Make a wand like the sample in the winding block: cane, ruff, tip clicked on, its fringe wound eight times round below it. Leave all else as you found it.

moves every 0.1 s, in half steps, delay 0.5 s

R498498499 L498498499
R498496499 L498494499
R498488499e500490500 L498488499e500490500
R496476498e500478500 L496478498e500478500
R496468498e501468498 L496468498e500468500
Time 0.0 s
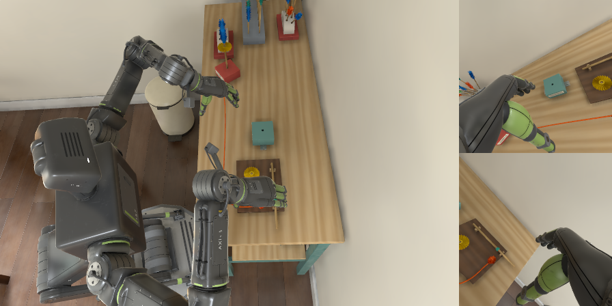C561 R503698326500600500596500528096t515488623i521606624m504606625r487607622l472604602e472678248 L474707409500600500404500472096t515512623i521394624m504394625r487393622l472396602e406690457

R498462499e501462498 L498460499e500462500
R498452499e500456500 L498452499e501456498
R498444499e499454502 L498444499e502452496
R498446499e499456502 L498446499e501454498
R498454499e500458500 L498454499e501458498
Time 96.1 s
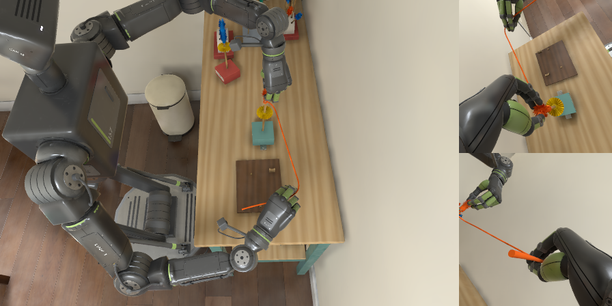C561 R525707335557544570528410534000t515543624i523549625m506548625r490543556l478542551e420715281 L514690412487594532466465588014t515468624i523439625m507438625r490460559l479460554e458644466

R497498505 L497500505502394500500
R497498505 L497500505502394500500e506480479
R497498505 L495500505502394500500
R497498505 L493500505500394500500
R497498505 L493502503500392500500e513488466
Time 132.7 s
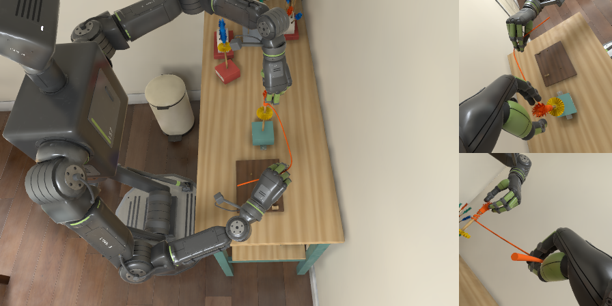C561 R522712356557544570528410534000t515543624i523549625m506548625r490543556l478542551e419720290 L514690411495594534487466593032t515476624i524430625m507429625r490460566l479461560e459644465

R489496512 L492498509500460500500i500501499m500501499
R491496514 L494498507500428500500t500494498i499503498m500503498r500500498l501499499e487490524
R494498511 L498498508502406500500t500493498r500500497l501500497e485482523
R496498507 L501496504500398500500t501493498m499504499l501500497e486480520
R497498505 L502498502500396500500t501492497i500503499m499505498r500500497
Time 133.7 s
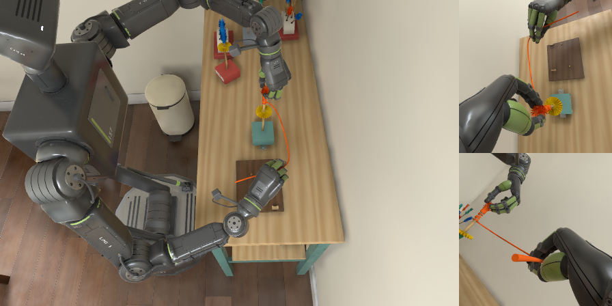C561 R520712359557544570528410534000t515543624i523549625m506548625r490543556l478542551e418721290 L512691413479594528444466575016t515469624i523439624m506436625r490460564l479461557e456641470

R497496504 L495498505500396500500i500503499r500499498l500499498
R497498504 L495498505502396500500r500499498e510484473
R497498505 L495498503502396500500t501491497m499507497l500499499
L495498503500398500500r499499499l500499499
R497498504 L493498503500398500500t501490497e513492468
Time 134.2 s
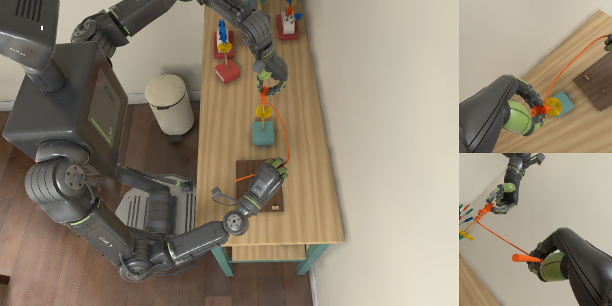C561 R520712360557544570528410534000t515543624i523549625m506548625r490543556l478542551e418721291 L513691413466594498406466495014t516467624i523440624m506436625r490460560l479461554e454636470

R497496504 L492498500500396500500t500491498i499502500r500499499l500499499
R497496505 L492498500500396500500m500507498r500498499
L492498500500396500500t500490497
R497498504 L494498501500416500500t501488496i500503499m500508497e509500477
L496498499500458500500t501489497
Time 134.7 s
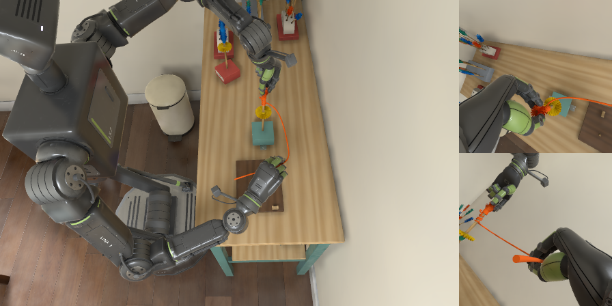C561 R520712361557544570528410534000t515543624i523549625m506548625r490543556l478542551e418721291 L512691413480594473445466424014t515468624i524441624m506436625r490459557l479460552e457632464

L498498500t501491497
L498498502500500500500t500491497i499502499
hold
R500498498 L500498500
R504498491 L505498495
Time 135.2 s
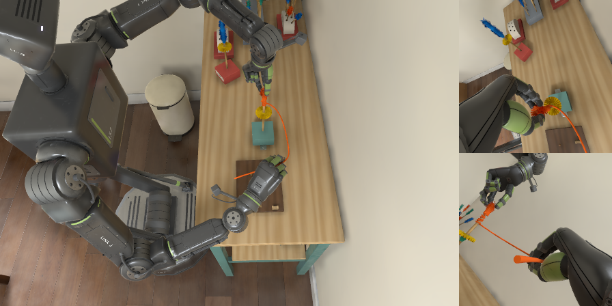C561 R520712362557544570528410534000t515543624i523549625m506548625r490543556l478542551e418721291 L512691413513594469536466413014t515468624i523441625m506437626r490457556l478458551e460632457

R505498485 L506498491
R505498485 L506498491
R504498489 L504498493t500495499i500501500m500505499
Lt501500500i500501500m500501500
L498496498t500502500i500498500m500499500
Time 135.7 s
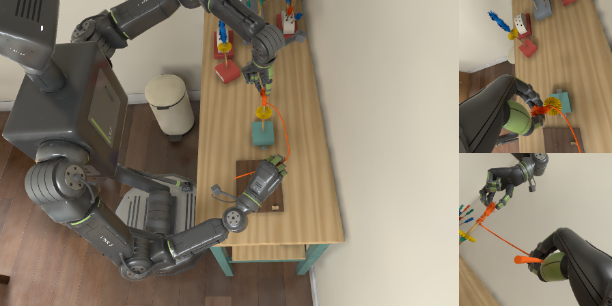C561 R520712362557544570528410534000t515543624i523549625m506548625r490543556l478542551e418721292 L512691413515594469540466415014t515468624i523441624m505437625r490457556l478458551e460632456

L498494500t500504500i500496500m500496500
L498490502498520500500t500508500i500490500m500492500r500501502l500501501
L502486502498562500500t500508500i500489500m500492499r500501504l500501503
R498500502 L504486503500594500500i500491501m501496500r500501503l500501503
L502492500500604500500i500496501r500501506l501501506e489494524
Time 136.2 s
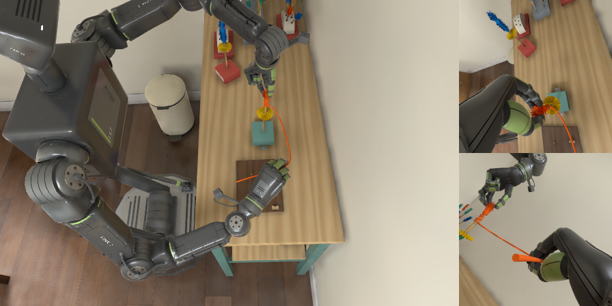C561 R521712359557544570528410534000t515543624i523549625m506548625r490543556l478542551e419721291 L514691412514594470540466415015t514469624i523441624m505436626r490457556l478458551e461632454

R498500502 L502496498498606500500l500500504e488496528
L502498498498608500500r500500504l500500503
R498500500 L502498498500606500500r500500502l500500502
R498502500 L501500496500606500500r500500502e490512527
L499498494498606500500
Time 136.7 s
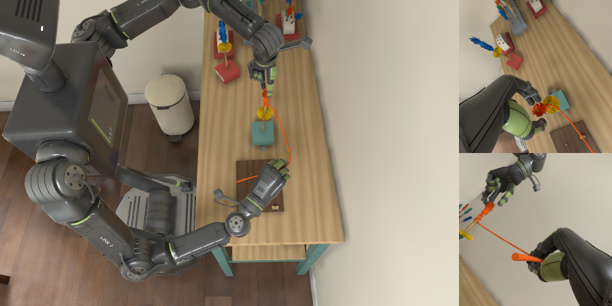C561 R521712359557544570528410534000t515543624i523549625m506548625r490543556l478542551e419721291 L514689412504594466512466407032t515476624i523431624m506428625r490458559l478459553e460631457

R498498502 L497498495498606500500
R498498502 L497498495498606500500r500501501l501501501e497518516
R498500502 L497498495500608500500
R498500500 L497498495500608500500
R498500500 L495498495498606500500
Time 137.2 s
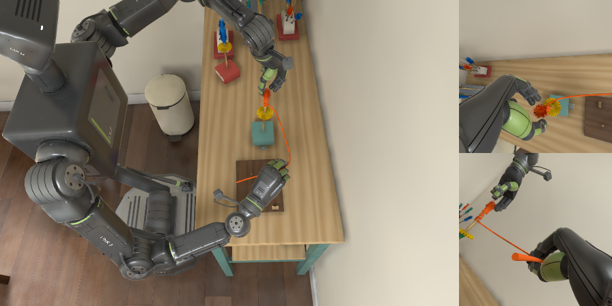C561 R521713359557544570528410534000t515543624i523549625m506548625r490543556l478542551e419721292 L514688411471594481422466448034t515478624i523428625m506428626r490459565l478460558e456632465

R498500500 L493500496498606500500e507522493
R498500500 L493508496498606500500e511524486
R498500500 L492510498498606500500t501499500i500501500m500502499e517524477
R498500502 L492506500500608500500t501494499i500503499m500504498r500500499l500500499e516522473
R498500502 L494500501500588498500t500492501i500509500m500510500r500499500l500499500e513512474
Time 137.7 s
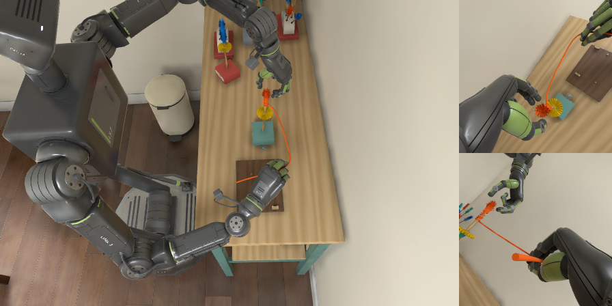C561 R521713359557544570528410534000t515543624i523549625m506548625r490543556l478542551e419722292 L514688411468594515415465539034t515478624i523428625m506428626r490460566l479461560e456638469

L494500501498544498500t500499500i500501500m500501500
L496500501500512500500t500494499i500503500m500503500r500500498l500500499
L497500504t500496500i500505500m500505500r500501500l500501500
R495498503 L495500503500494500500t500497500i500504500m500504500
R493498507 L493500507500482500500t500499501i500504500m500504500r500500501l500500501
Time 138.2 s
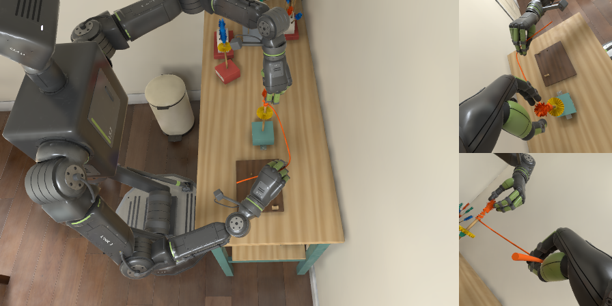C561 R521714359557544570528410534000t515543624i523549625m506548625r490543556l478542551e418722293 L514690411495594534488466593032t515476624i523429625m506430625r490460566l479461559e459644465

R489496512 L492498509500460500500t500497499i500501499m500500499
R491496514 L494498507500428500500t501491498i500503499m500503499r500499498l501499498
R493498513 L498498508502406500500t502485495i499505498m499505497r500500497e485480523
R494498507 L501498504502398500500t502485495i499506498m499507497l501500497
R495498503 L502498502500396498500i499507498r500500497l501500497
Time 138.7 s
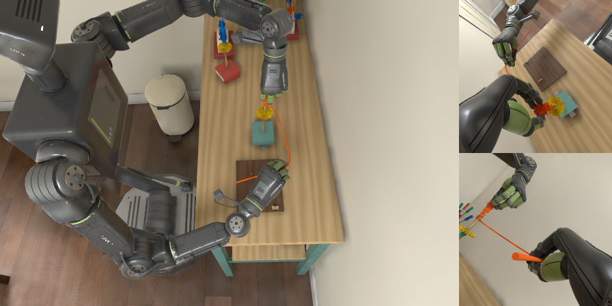C561 R521714359557544570528410534000t515543624i523549625m506548625r490543556l478542551e418722293 L514691411502594534506466594018t515469624i524436625m507437625r490460565l479461559e459645464

R497498504 L502498502500396498500i499509498m500507498r500500497
L499498504500396500500r500500497l500500498
R497496504 L499498504500396500500m500505499r500500497l500500498e499476494
R497496505 L499498506502396500500t501492498i498507498m500502500l500500498
L497498505502396500500r500499497l500499498
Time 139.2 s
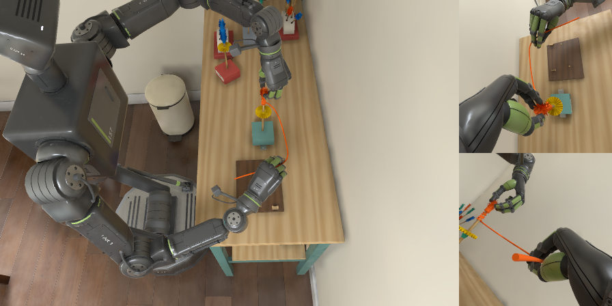C561 R520714362557544570528410534000t515543624i523549625m506548625r490543556l478542551e417723293 L512691413479594528444465575014t515467623i524437625m506439624r490460563l479461557e456641470

R497498504 L495500503500396500500l500499498e509482475
R497498504 L495500503500396500500t501489497
R497498504 L495498503500396500500t501487496i499508497m501502499r499499499l500499499
R499496504 L493500503500396500500t501486495m500503498e515492466
R499496506 L493500503500396502500i498509497r499499499l500499499
